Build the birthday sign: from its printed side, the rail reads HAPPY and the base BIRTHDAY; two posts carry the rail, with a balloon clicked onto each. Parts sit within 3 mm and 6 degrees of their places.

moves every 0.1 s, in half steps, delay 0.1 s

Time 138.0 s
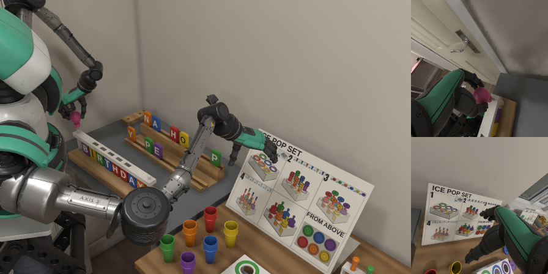C532 R539671494509599513597489521096t515488623i521606624m504606625r487607622l472604602e476644405 L381700598500600501600500508034t515479624i524431625m506430625r490457556l478458551e366583577

L497502501
hold
hold
L500500500
Lt503476494i498511497
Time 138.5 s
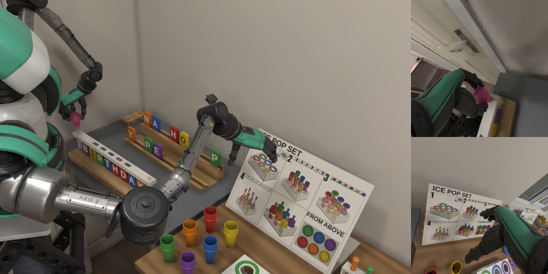C532 R539671494509599513597489521096t515488623i521606624m504606625r487607622l472604602e476644405 L380700598500600500600500508034t515479624i524431625m506430625r490457556l478458551e367583577

hold
hold
L498502499502500501500e531490496
L498506499502500504500e562482492
L499510497502500504500e559488493
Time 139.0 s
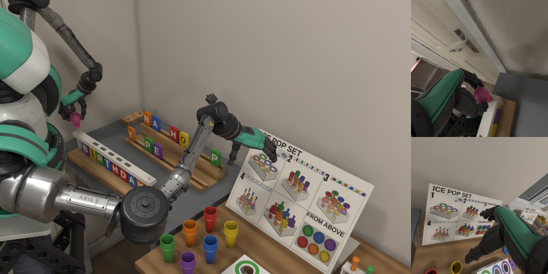C532 R539671494509599513597488521096t515488623i521606624m504606625r487607622l472604602e476644405 L380701598499600501600501508034t515480624i524431625m506430625r490457556l478458551e372581576

L503510499e533498500
L500510500e515502502
L497506501e512502503
L498508499e512504503
L500506500e513502501
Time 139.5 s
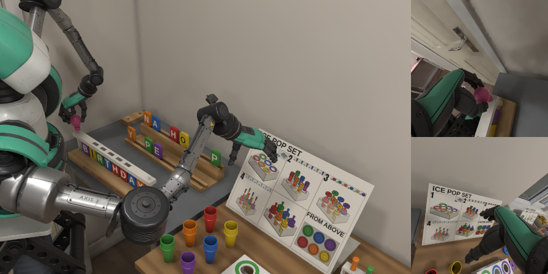C532 R539671494509599513597488521096t515488623i521606624m504606625r487607622l472604602e476644405 L380703598499600502600501508034t515480624i524431625m506430625r490457556l478458551e378581576

L500508500e513504501
L500508500e513504501
L500508500e511504502
L500504500e509502501
hold
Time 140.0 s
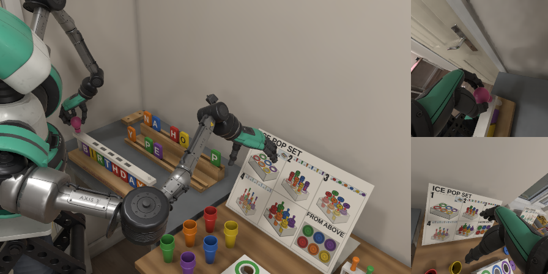C532 R539671494509599513597489521096t515488623i521606624m504606625r487607622l472604602e476644405 L380705598499600502600501508034t515480624i524431625m506430625r490457556l478458551e381582577

L500500500
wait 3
L498504499t503467489i498516495m500516494
L498506499t504465488i498517495m500517494e511502502
L500510500t504463487i497518494m499518493e518504502
L500510500m499518493e518504502
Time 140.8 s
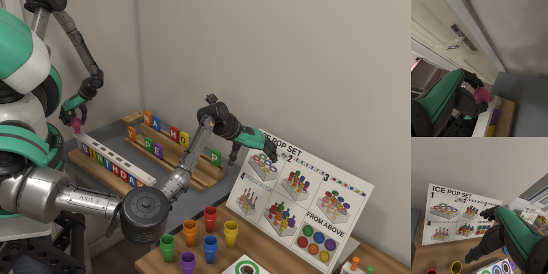C532 R539671494509599513597489521096t515488623i521606624m504606625r487607622l472604602e476644405 L380706598499600502600501508033t515479624i524431625m507431625r490457556l478458551e383582577

L500512500e517508504
L500516500e516508505
L500518500e515510507
L500520500e512512508
hold
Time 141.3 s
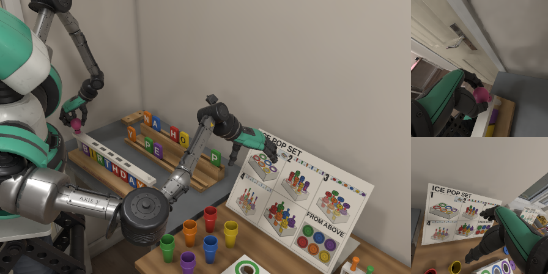C532 R539671493509599514597489521096t515488623i521606624m504606625r487607622l472604602e476644405 L380707598498600502600501508031t515478624i523432625m506431625r490457556l478458551e386582577

hold
Lt502468488
hold
hold
L500502500
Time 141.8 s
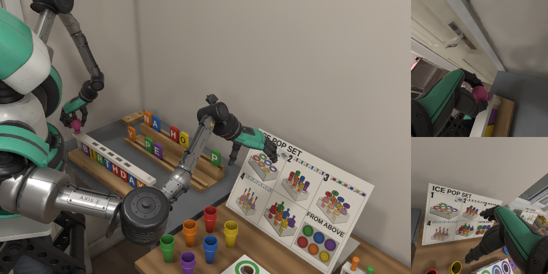C532 R539671493509599514597489521096t515488623i521606624m504606625r487607622l472604602e476644405 L380708598499600502600501508028t516476624i523433624m506432624r490457556l478458551e387583577

L499498502
L499496502
L500494500
L498492499
L498490499
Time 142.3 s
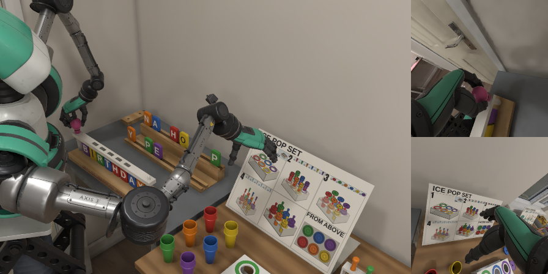C532 R539671494509599513597489521096t515488623i521606624m504606625r487607622l472604602e476644405 L380708598499600502600501508029t516476624i523433625m506432625r490457556l478458551e386582577

hold
hold
hold
hold
hold
L500506500
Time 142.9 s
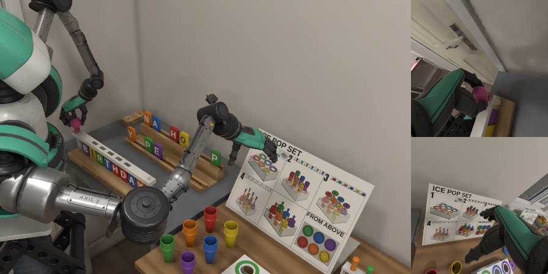C532 R539671494509599513597489521096t515488623i521606624m504606625r487607622l472604602e476644405 L380707598499600502600501508029t516476624i523433625m506432625r490457556l478458551e386582576

L500510500t501475492i499512497m500514495
L500510500t500491498i500504499m500505498
Lt500501500i500499500m500499500
Lt500501500
Lt500501500i499498500m500498500
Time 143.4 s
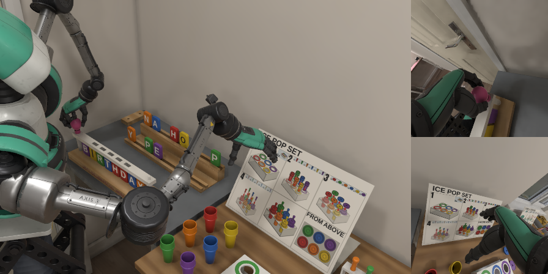C532 R539671494509599513597489521096t515488623i521606624m504606625r487607622l472604602e476644405 L380708598499600502600501508032t516478624i524432625m506431625r490457556l478458551e386583577

Lt500501500i499498500m500498500
Lt500505500i500494500m500494500r500501501l500501501
Lt500510500i500488500m500489500r500501502l501503503
Lt499510500i501489500m500489500r500502506l500501504
Lr500501504l501501503
Li500497500r500501506l501501505
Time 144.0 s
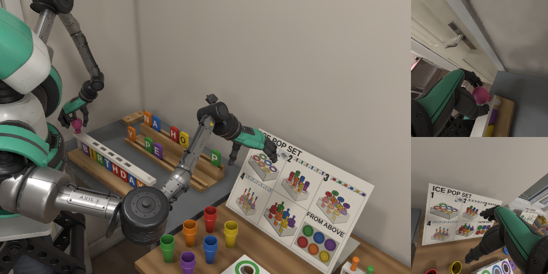C532 R539671494509599513597489521096t515488623i521606624m504606625r487607622l472604602e476644405 L380708598499600502600501508054t515488624i523419625m506418625r490459560l478460554e386583577

Lr500501505l501501504
L500496500l500500504
L500480500l500500502
L500462500r500500501e477474481
L500450500e457470478
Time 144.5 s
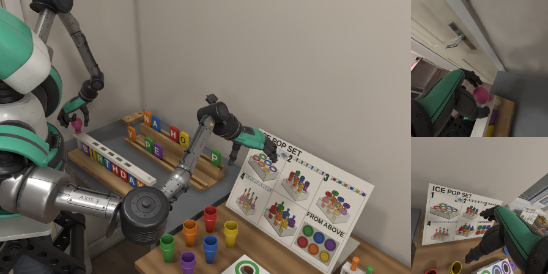C532 R539671494509599513597489521096t515488623i521606624m504606625r487607622l472604602e476644405 L380707599499600502600501508058t515490624i523417625m506417625r490460565l479461559e386582576

L498452499e451476481
L498470499e467486488
hold
hold
hold
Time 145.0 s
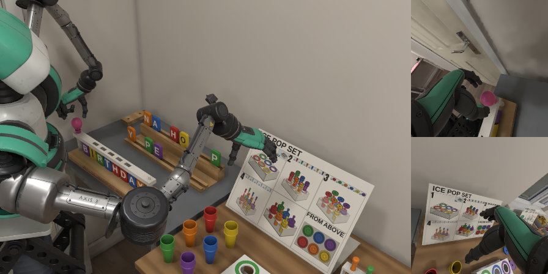C532 R539671494509599513597488521096t515488623i521606624m504606625r487607622l472604602e476644405 L380698598499600502600501508058t515490624i523417625m506417625r490460566l479461559e378577573

hold
hold
L500498500
R500488500e496508507 L500490500e486494503
R499472502e490510515 L500474500e472484506
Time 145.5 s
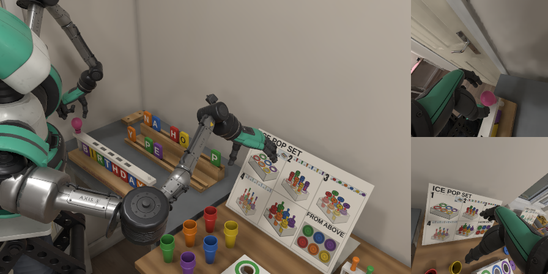C532 R539671494509599513597489521096t515488623i521606624m504606625r487607622l472604602e476645406 L380698598499600502600501508058t515490624i523417625m506417625r490460566l479461559e377577573

R497456501e487500520 L500458500e464470508
R498446499e486490522 L500448500e466462505
R498448499e487484520 L498448499e473460504
R500454500e488480519 L498452499e486460503
R502460501e489478514 L502458501e497460505
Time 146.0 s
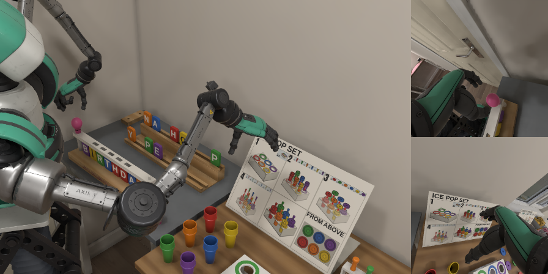C532 R539660494509599514597489521096t515488623i521606624m504606625r487607622l472604602e473643410 L380688598499600502600501508058t515490624i523417625m506417625r490460566l479461559e370570573

R502460501e488478516 L502460501e501458503
R502460501e488478516 L500460500e501458503
R500462500e487480517 L498460499e502458504
R498472499e485486516 L498470499e505464510
R500486500e485500516 L500484500e506480509
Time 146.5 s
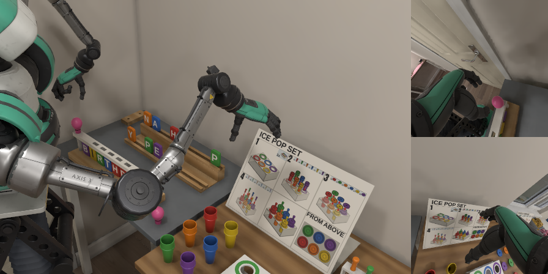C532 R539649494508599514597489521096t515488623i521606624m504606625r487607622l472604602e470637415 L380676598499600502600501508058t515490624i523417625m506417625r490460566l479461559e370558574

Re491508511 Le504494505
hold
R500498500
hold
hold
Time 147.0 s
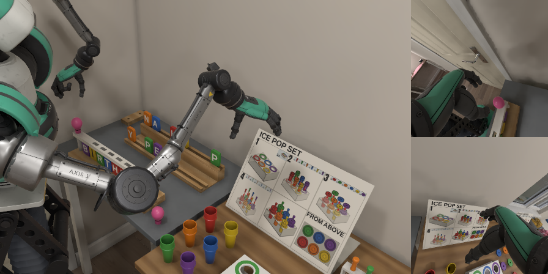C532 R539648494508599513597489521096t515488623i521606624m504606625r487607622l472604602e469638416 L380675598499600502600501508058t515490624i523417625m506417625r490460566l479461559e371557575

B500497500
B499488500
B497475500
B495464501
B494458501
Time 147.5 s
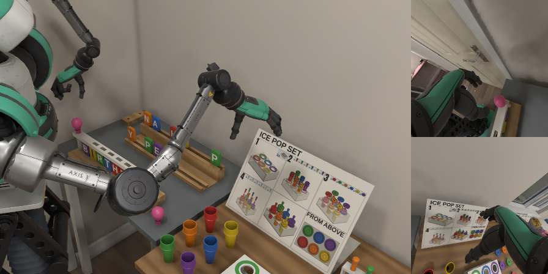C532 R540648489509599513597489521096t515488623i521606624m504606625r487607622l472604602e470638408 L381676594499600501600501508058t515490624i523417625m506417625r490460566l479461559e372557566

B495457501
B496462500
B497473500
hold
hold
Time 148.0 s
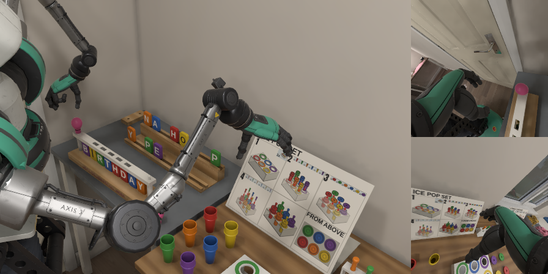C532 R543648468508599514597489521096t515488623i521606624m504606625r487607622l472604602e472638392 L384674572499600503600501509058t515490624i523417625m506417625r490460566l479461559e374557550

hold
hold
hold
hold
hold
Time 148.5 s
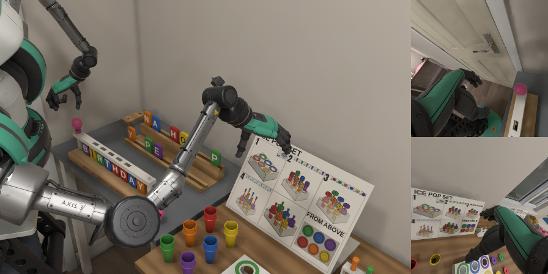C532 R542648471508599513597489521096t515488623i521606624m504606625r487607622l472604602e472638393 L383676575499600501600501509058t515490624i523417625m506417625r490460566l479461559e374557551

hold
hold
L505512496485514493500
L514522485469530485500
L523532475454546480500
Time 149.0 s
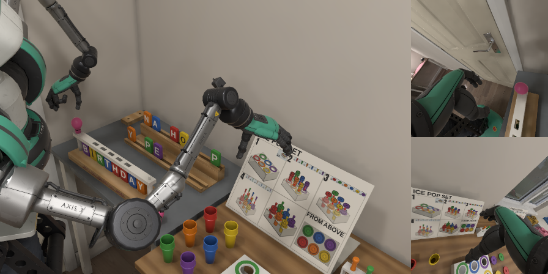C532 R542648470508599513597489521096t515488623i521606624m504606625r487607622l472604602e472638393 L384677573501600495600499503058t515490624i523417625m506417625r490460566l479461559e371558552

L529538469445558479500
L533542464438566477500
L534542465438570475500
L535540463440574471500
L536536459441576470500
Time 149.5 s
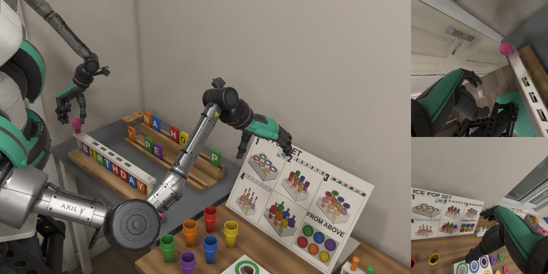C532 R542648470508599514597489521096t515488623i521606624m504606625r487607622l472604602e472638392 L392686563503584446586470458058t515490624i523417625m506417625r490460566l479461559e364571560

L535532456445576467500
L535528456449576465500
L533526459453574465500
L531522463457568468500
L528518468465560469500
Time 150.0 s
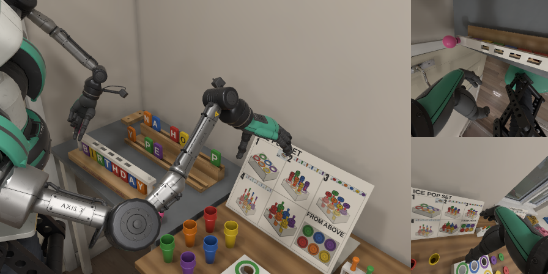C532 R542648470508599514597489521096t515488623i521606624m504606625r487607622l472604602e472638392 L400693552476554419535427441058t515490624i523417625m506417625r490460566l479461559e362587566

L524514473473554471500
L519510477478546474500
L517508480482540477500
L516508482482536479500
L515508484481534481500
